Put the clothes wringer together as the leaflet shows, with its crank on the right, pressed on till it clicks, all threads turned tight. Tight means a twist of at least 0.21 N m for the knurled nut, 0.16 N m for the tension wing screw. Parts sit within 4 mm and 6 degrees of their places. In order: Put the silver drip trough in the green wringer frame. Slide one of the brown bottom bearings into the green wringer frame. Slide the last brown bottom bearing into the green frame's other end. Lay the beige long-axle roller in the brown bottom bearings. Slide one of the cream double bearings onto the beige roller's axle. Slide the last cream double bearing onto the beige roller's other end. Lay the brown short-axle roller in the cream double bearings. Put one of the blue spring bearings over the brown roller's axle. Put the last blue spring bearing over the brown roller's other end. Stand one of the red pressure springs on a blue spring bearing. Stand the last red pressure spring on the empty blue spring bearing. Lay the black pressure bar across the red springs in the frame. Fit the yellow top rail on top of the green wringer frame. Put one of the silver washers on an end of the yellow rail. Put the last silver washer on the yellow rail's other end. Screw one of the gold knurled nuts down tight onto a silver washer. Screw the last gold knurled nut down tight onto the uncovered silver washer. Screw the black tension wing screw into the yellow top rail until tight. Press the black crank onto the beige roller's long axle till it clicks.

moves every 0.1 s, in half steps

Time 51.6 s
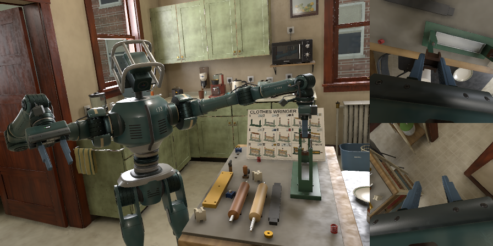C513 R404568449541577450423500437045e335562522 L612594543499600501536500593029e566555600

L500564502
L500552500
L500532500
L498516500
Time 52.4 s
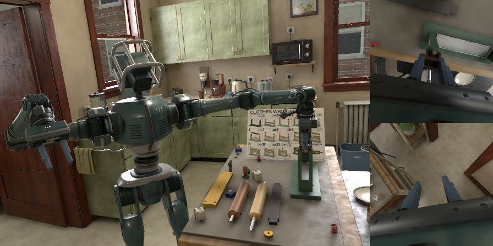C513 R404568449541577450423500437045e335562522 L612606543499600500536500593029e568561604

hold
L500512500
L500524500
L500530500499500496500
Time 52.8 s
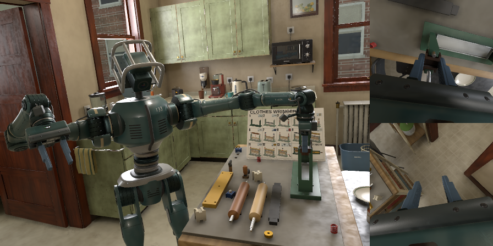C513 R404568449541577450423500437045e335562522 L612610543499600500536500593029e568562604

L502528500495500486500
L504518501490500473500e513502559
L504506499486500462500e510496570
L504500499483500457500
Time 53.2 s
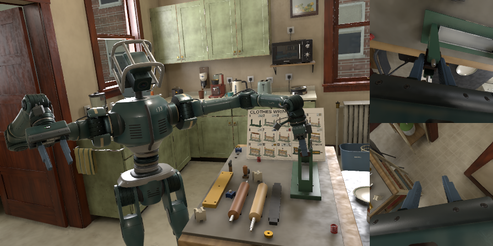C513 R404568449541577450423500437045e334562523 L612613543522597493536499593029e570562615

L504500499482500457500
L502500499483500459500
L502498499483500459500
L502498499483500457500
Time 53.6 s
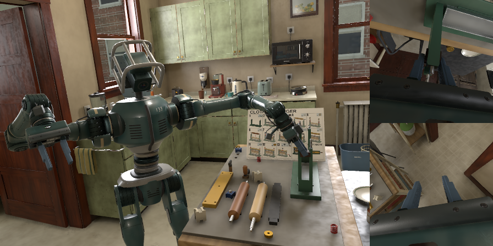C513 R404568449541577450423500437045e335562522 L613613543552583480536500593029e571565627

L502502499483500457500
L500516498487500466500
L500534500491500477500
L500554500495500488500
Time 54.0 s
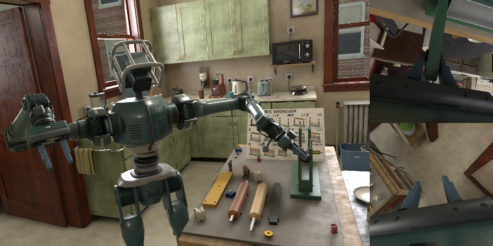C513 R404568449541577450423500437045e335562522 L613616543569568474536500593029e571568632

L500570500
L500576500
L500574500
L500564500
